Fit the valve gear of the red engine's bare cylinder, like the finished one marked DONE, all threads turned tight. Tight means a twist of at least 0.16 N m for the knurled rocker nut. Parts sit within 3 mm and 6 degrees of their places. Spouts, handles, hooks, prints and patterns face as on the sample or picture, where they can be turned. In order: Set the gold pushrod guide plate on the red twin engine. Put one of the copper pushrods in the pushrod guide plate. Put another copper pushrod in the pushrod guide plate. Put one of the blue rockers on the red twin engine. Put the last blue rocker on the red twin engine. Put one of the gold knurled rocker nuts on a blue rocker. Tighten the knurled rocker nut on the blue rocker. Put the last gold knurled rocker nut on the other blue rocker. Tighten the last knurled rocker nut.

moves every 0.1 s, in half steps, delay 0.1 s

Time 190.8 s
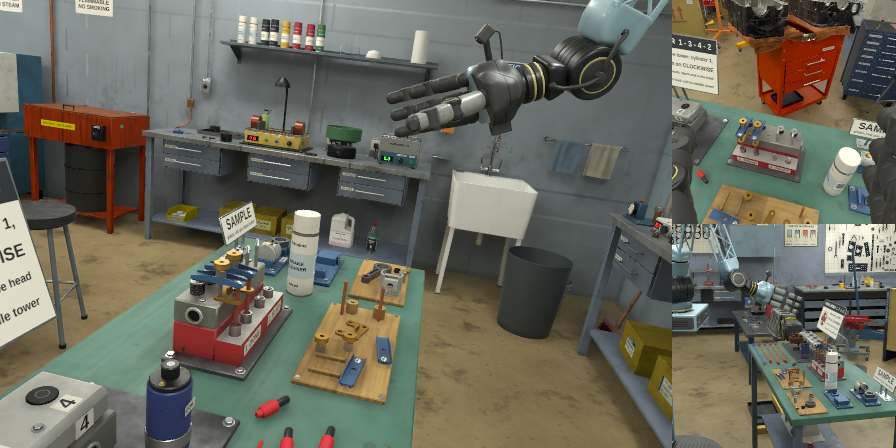C516 R532511445408539499498499600152t500408676i530590678m500590678r470590678e631380407

hold
Ri500503499r500503499
Ri500513494r500513494
Ri500520490r500520490
Ri500527483r500527483
Ri500521485r500521485
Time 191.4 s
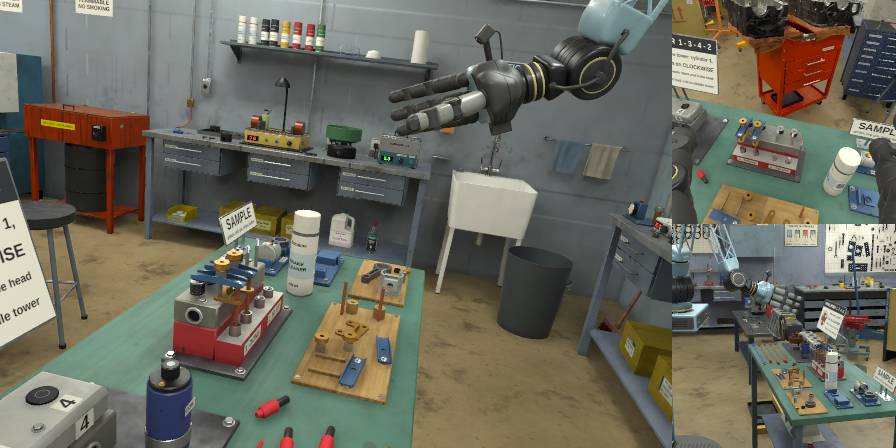C516 R532511445408539499498499600152t500407676i530611668m500590678r470611668e631380407

Ri500513490r500513490
Ri500507494r500507494
hold
hold
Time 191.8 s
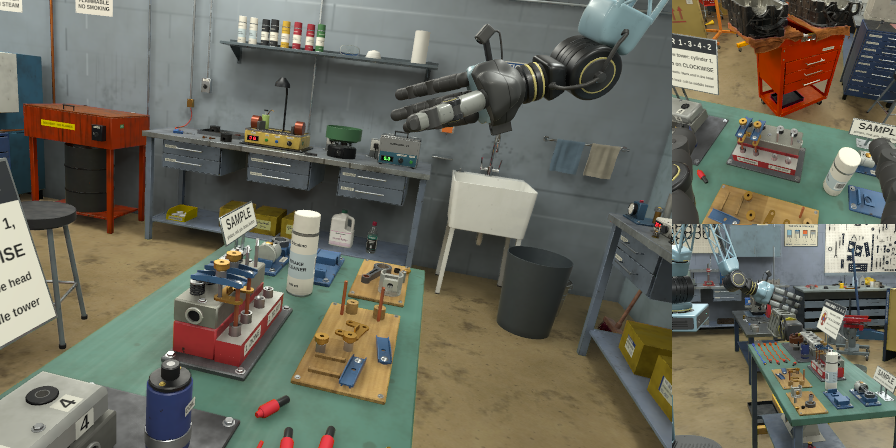C516 R532511445408539499498499600152t500407676i530624657m500590678r470624657e631380407

R500504500501500497500t500504500m500497500
R498508501505498496500t500507500m500493500
R497518499508496490500t500510500m500490500
R496530500512494483500t500510499m500490499
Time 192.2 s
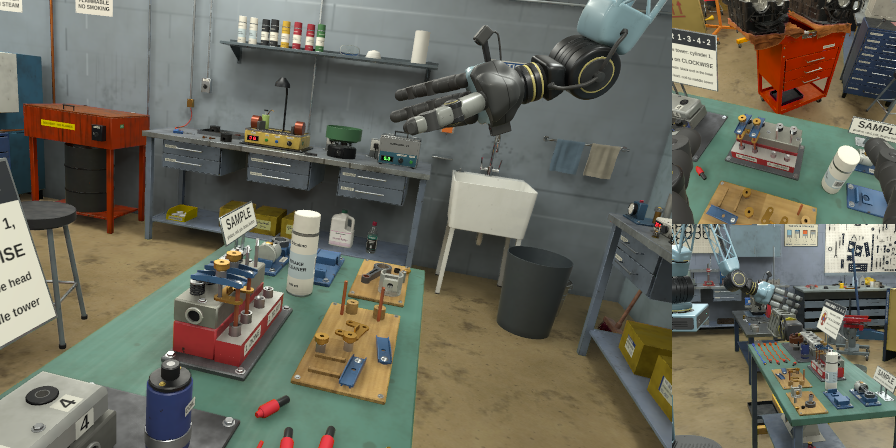C516 R531512445409541499497497600148t500413676i530625657m500584679r470625657e631380407

R493546499518490476500t500509499m500490499
R491558500523486469500t500508500m500490500
R488572499526480461500t500507500m500490500
R486584498530476455500t500506500m500490500
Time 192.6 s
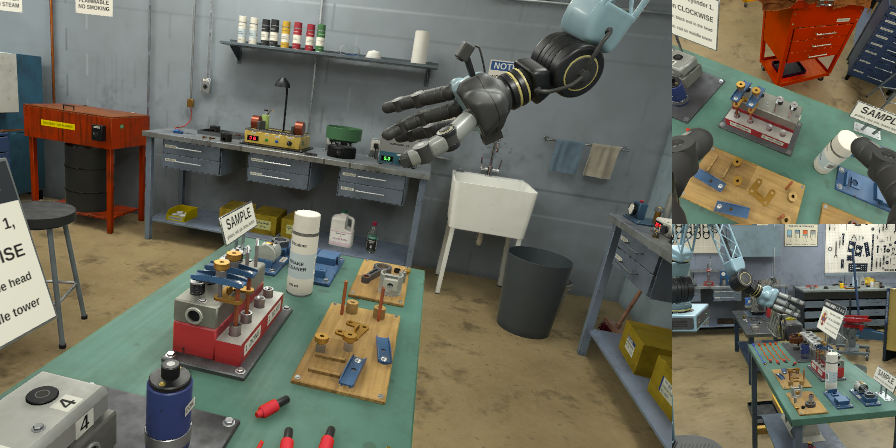C516 R530525445421561498484482597121t500425676i530625657m500569678r470625657e626382409

R486584498528474456500t500507500m500489500
R488578497525474458500t500507500m500489500
R490572498521474459500t500508499m500489500
R489560501515478466500t500509499m500489500
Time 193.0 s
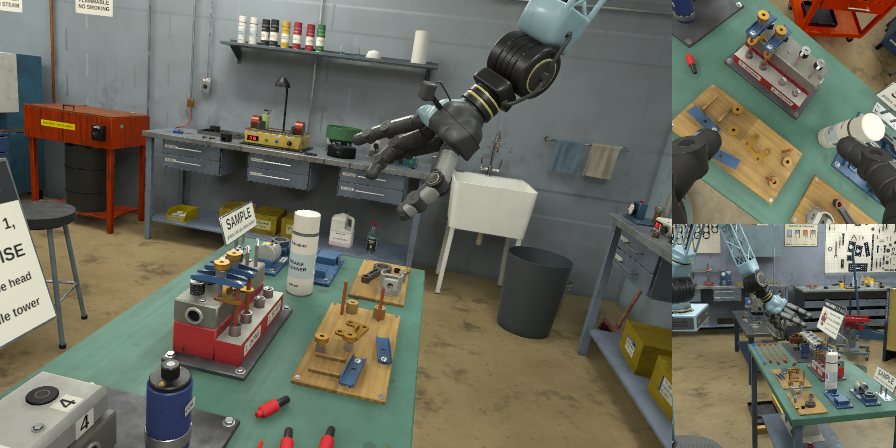C516 R528543444443582498458473587100t500433676i530625657m500556678r470625657e616386415

R491548500512482474500t500509500m500489500
R495540498510484478500t500509500m500488500
R495540498510484478500t500509500m500488500
R493542499510484478500t500509500m500488500e433518483
